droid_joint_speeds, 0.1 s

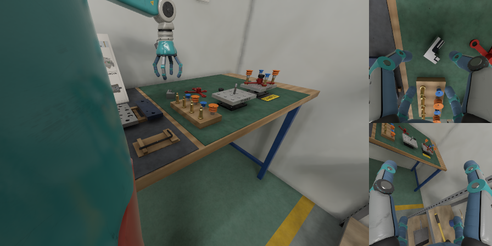R joints 19 43 37 131 -79 90 -98, 369 -310 329, 53 78 -33, 82 -58 -5, 126, tips 0 -73 123, 72 0 123, 0 72 123, -72 0 123. L joints 41 99 -53 86 -78 76 46, 378 618 113, 1 0 -100, 68 73 1, 80, tips 0 47 123, 46 0 123, 0 -46 123, -46 0 123. Torso joints 464. Base. Head 58 32. Camera 124 76 229, 45 72 -53, 85 -53 0

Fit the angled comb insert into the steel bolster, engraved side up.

[0.00, 0.00, 0.00, 0.00, 0.00, 0.00, 0.00, 0.00, 0.000, 0.000, 0.000, 0.000, 0.000, 0.000, 0.000, 0.000, 0.000, 0.000, 0.000, 0.000, -0.18, -0.16, -0.10, -0.07, -0.08, -0.27, 0.39, 0.37, 0.000, 0.000, 0.000, 0.000, 0.000, 0.000, 0.000, 0.000, 0.000, 0.000, 0.000, 0.000, 0.000, 0.000, 0.000, 0.00, 0.00, 0.00]
